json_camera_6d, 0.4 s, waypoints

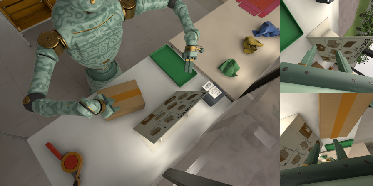R -128 62 798, 42 1 91, -60 -75 29, 40. L 307 -141 970, -5 97 25, 8 25 -97, 55. Base. Camera 1765, 5 -39 -92
{"right": {"position": [-0.128, 0.062, 0.798], "rotation": [-0.682, 0.662, 0.310, -0.596, -0.750, 0.287], "gripper": 0.040}, "left": {"position": [0.307, -0.141, 0.970], "rotation": [0.996, 0.025, 0.088, 0.079, 0.249, -0.965], "gripper": 0.055}, "base": [0.000, 0.000, 0.000]}

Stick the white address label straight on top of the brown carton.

{"right": {"position": [-0.128, 0.062, 0.798], "rotation": [-0.682, 0.662, 0.310, -0.597, -0.750, 0.287], "gripper": 0.040}, "left": {"position": [0.395, -0.134, 0.985], "rotation": [0.885, -0.402, 0.234, 0.351, 0.248, -0.903], "gripper": 0.047}, "base": [0.000, 0.000, 0.001]}
